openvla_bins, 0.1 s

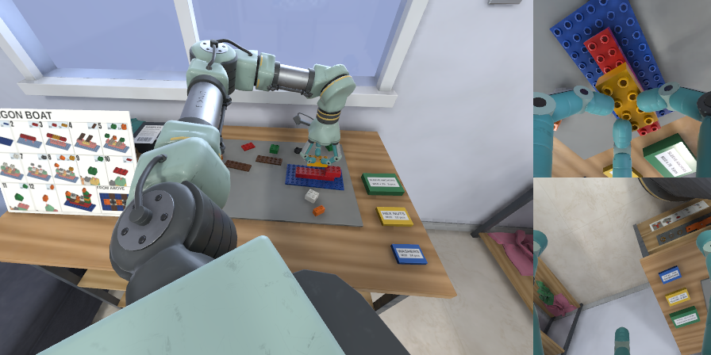R 424 163 157, 0 69 72, -51 -62 60, 142, tips 0 -82 147, 71 41 147, -71 41 147. L 163 -54 682, 0 69 72, 13 -71 69, 22, tips 0 23 133, 14 -9 133, -15 -9 132. Base. Head 59 46. Camera 542, 0 -69 -72

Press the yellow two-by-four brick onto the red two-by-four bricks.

128 128 128 128 128 128 255 128 128 128 128 128 128 128 128 128 128 128 128 128 129 128 14 128 128 128 128 128 128 128 128 128 128 128 128 128 128
